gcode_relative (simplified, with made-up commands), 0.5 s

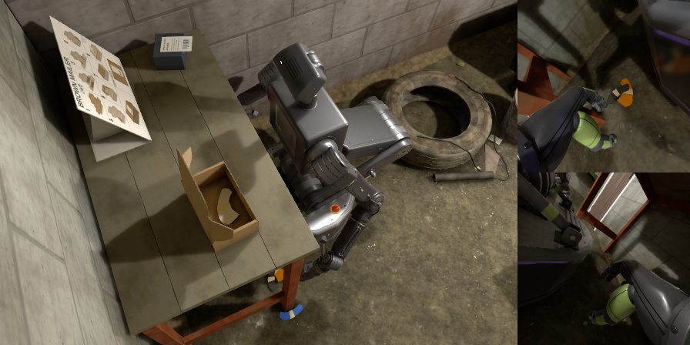R 203 -297 245, 19 32 -93, 45 81 37, 70, tips 15 4 124, 24 89 125, 6 89 126, -10 40 66, -21 39 59. L 169 359 146, -1 0 -100, -94 35 1, 55, tips 15 -12 125, 24 -82 125, 6 -82 125, -10 -40 66, -22 -39 60. Base. Camera 524 772 1995, -19 -45 -87, -91 42 -2

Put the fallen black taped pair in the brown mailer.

T1 G91 G1 X0.0 Y0.0 Z0.0 A0.0 B0.0 C0.0 S69.5
T2 G91 G1 X55.5 Y-52.6 Z-34.7 A-3.1 B7.9 C-8.6 S44.7
T2 M100 (thumb) 0.0 -7.7 -1.1
T2 M100 (index) 0.0 5.3 0.0
T2 M100 (middle) 0.0 6.6 -1.2
T2 M100 (ring) 0.1 -0.1 -1.3
T2 M100 (little) 0.7 0.1 -1.3
